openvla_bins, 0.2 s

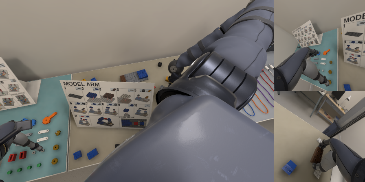R 213 69 669, 0 48 88, 9 87 -48, 58, tips 15 12 125, 23 85 125, 7 85 125, -10 42 56, -22 42 51. L -379 161 408, 0 47 88, 72 61 -33, 96, tips 15 12 123, 21 -106 124, 4 -106 125, -13 -107 122, -28 -104 102. Base. Head -46 62. Camera 685, 0 -47 -88

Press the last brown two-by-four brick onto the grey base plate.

110 110 136 128 140 154 115 128 128 128 128 128 128 128 128 128 128 128 128 128 128 128 128 128 128 128 128 128 255 128 128 128 128 128 128 128 128 128 128 128 128 128 128 128 128 128 128 128 128
